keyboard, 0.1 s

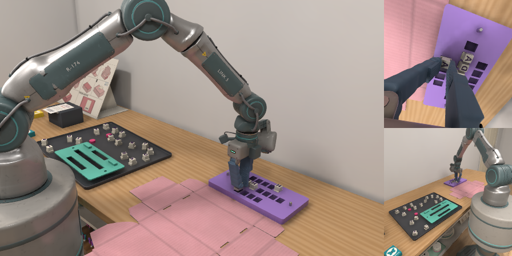R 166 564 930, 0 100 0, 71 0 71, 16. Base. Camera 1371, 1 38 92, 100 -2 0

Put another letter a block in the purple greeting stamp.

> f2 x16
